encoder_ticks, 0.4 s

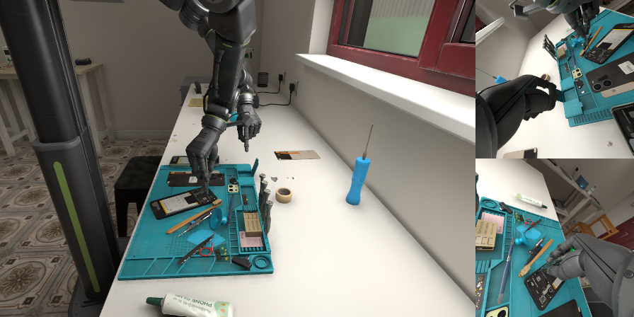R joints 65 35 -134 93 -103 69 31, 274 -289 837, 3 -4 -100, -77 -63 0, 1, tips 11 33 104, 21 47 106, 5 44 104, -8 34 52, -18 34 47. L joints 58 -2 -120 53 113 -18 -45, 421 -119 842, -6 0 -100, -13 99 1, 0, tips 28 -65 79, 24 -89 104, 5 -33 54, -8 -32 49, -18 -31 46. Torso joints 924. Base. Camera 189 -866 1180, 25 86 -45, 96 -26 2
2787,2451,519,3102,879,2832,2403,1,11,33,104,21,47,106,5,44,104,-8,34,52,-18,34,47,2712,2022,681,2651,3338,1841,1541,0,28,-65,79,24,-89,104,5,-33,54,-8,-32,49,-18,-31,46,924,0,0,2048

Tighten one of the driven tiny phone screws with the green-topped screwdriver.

2778,2443,521,3086,881,2827,2398,0,12,36,103,20,44,105,5,44,104,-8,34,52,-18,34,47,2712,2022,681,2651,3338,1841,1541,0,28,-65,79,24,-92,102,5,-33,54,-8,-32,49,-18,-31,46,924,0,0,2048
